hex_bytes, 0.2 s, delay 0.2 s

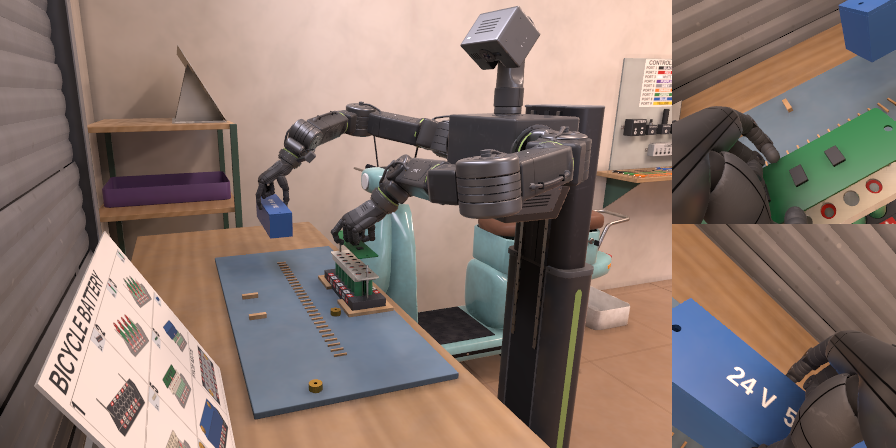R -170 283 1260, 0 100 0, -95 0 -31, 35, tips 13 6 105, 13 70 105, 5 38 53, -9 36 47, -18 35 42. L 36 330 1061, -10 94 32, 95 0 31, 25, tips 13 -14 91, 13 -66 92, 5 -37 53, -9 -36 47, -18 -35 43. Base. Camera 461, 0 26 97, 100 1 0

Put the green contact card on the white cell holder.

800800800800800800C06800800800800800800800800800800800800800800800801802812800800800E04800800800800800800800800800800800800800800800800800800
